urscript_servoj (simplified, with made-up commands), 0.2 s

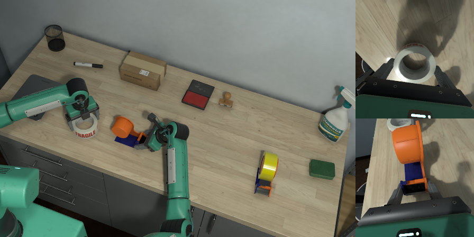R joints 41 17 -29 75 -107 86 -63, 678 -83 28, 0 71 -71, 100 0 -1, 57. L joints 65 29 -67 83 -114 97 -79, 661 160 48, 0 0 -100, 79 -62 0, 103. Torso joints 721. Camera -157 -453 1475, 56 15 -81, 34 -94 6
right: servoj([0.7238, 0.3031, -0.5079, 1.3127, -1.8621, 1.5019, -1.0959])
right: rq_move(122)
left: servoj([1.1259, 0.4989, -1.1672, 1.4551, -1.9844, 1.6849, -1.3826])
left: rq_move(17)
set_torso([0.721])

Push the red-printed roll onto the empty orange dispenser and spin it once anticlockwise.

right: servoj([0.7178, 0.2947, -0.4843, 1.3251, -1.8632, 1.5340, -1.0377])
right: rq_move(145)
left: servoj([1.1375, 0.5018, -1.1684, 1.4615, -1.9733, 1.6932, -1.4213])
left: rq_move(40)
set_torso([0.722])
